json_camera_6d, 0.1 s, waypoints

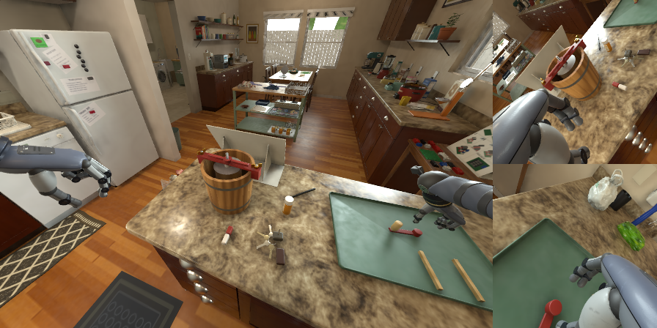R 676 217 610, 0 79 61, 98 13 -17, 57, tips 15 11 124, 24 83 125, 6 83 125, -10 40 67, -21 39 60. L -343 69 358, 0 79 61, -70 44 -56, 30, tips 15 -24 124, 24 -69 125, 6 -69 125, -10 -40 66, -21 -39 59. Base. Camera 1517, 0 -79 -61
{"right": {"position": [0.676, 0.217, 0.610], "rotation": [0.217, -0.596, 0.773, 0.976, 0.133, -0.172], "gripper": 0.057, "thumb": [0.015, 0.011, 0.124], "index": [0.024, 0.083, 0.125], "middle": [0.006, 0.083, 0.125], "ring": [-0.010, 0.040, 0.067], "little": [-0.021, 0.039, 0.060]}, "left": {"position": [-0.343, 0.069, 0.358], "rotation": [0.712, 0.429, -0.555, -0.702, 0.435, -0.564], "gripper": 0.030, "thumb": [0.015, -0.024, 0.124], "index": [0.024, -0.069, 0.125], "middle": [0.006, -0.069, 0.125], "ring": [-0.010, -0.040, 0.066], "little": [-0.021, -0.039, 0.059]}, "base": [0.000, 0.000, 0.000]}

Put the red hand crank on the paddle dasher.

{"right": {"position": [0.676, 0.222, 0.614], "rotation": [0.206, -0.594, 0.778, 0.979, 0.127, -0.161], "gripper": 0.049, "thumb": [0.015, 0.016, 0.124], "index": [0.024, 0.078, 0.125], "middle": [0.006, 0.078, 0.125], "ring": [-0.010, 0.040, 0.066], "little": [-0.021, 0.039, 0.059]}, "left": {"position": [-0.343, 0.069, 0.357], "rotation": [0.712, 0.428, -0.556, -0.702, 0.441, -0.560], "gripper": 0.029, "thumb": [0.015, -0.025, 0.124], "index": [0.024, -0.069, 0.125], "middle": [0.005, -0.068, 0.124], "ring": [-0.010, -0.040, 0.067], "little": [-0.021, -0.039, 0.060]}, "base": [0.000, 0.000, 0.000]}
